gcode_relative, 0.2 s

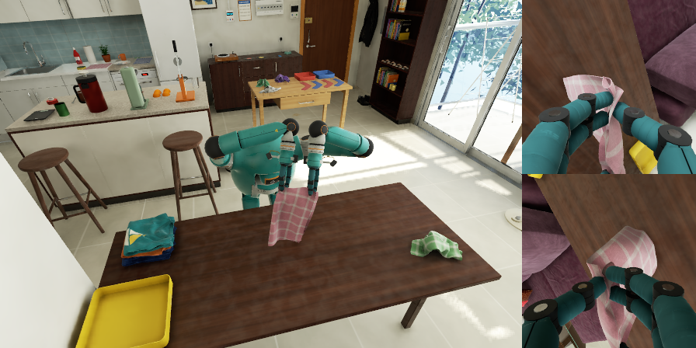R 494 -20 307, 46 -25 -85, -74 43 -53, 0, tips 0 -11 144, 12 5 145, -12 6 145. L 543 79 306, 46 -24 -85, 74 -43 52, 0, tips 0 11 146, 12 -4 147, -12 -6 147. Base. Camera 1296 -240 959, -81 14 -58, 20 98 -5

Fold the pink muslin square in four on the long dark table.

T1 G91 G1 X10.2 Y-9.9 Z11.6 A-0.9 B-1.9 C7.4 S0.0
T2 G91 G1 X-3.7 Y-3.7 Z12.0 A-1.0 B-2.0 C7.6 S0.0
